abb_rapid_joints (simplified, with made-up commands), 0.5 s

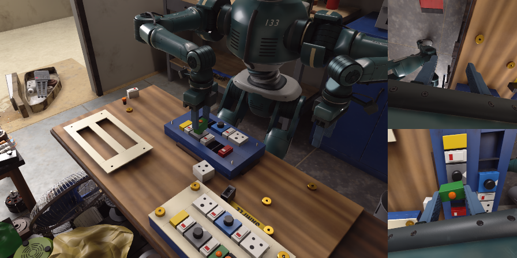R joints 95 13 -92 88 -85 90 -12, 451 6 127, 0 0 -100, -100 5 0, 44. L joints 129 83 -123 129 -83 92 -57, 328 341 136, 0 0 -100, 98 -20 0, 56. Torso joints 351. Base. Camera 1070 424 672, -64 -46 -61, -58 81 0
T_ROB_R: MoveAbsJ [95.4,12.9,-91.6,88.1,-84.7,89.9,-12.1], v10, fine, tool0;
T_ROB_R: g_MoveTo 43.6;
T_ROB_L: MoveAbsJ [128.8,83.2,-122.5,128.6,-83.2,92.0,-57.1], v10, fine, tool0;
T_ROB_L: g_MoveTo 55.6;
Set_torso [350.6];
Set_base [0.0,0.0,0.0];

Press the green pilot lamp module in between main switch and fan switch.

T_ROB_R: MoveAbsJ [93.6,4.6,-92.9,81.8,-86.6,87.6,-1.9], v150, fine, tool0;
T_ROB_R: g_MoveTo 34.0;
T_ROB_L: MoveAbsJ [128.8,83.3,-122.5,128.6,-83.2,92.0,-57.2], v10, fine, tool0;
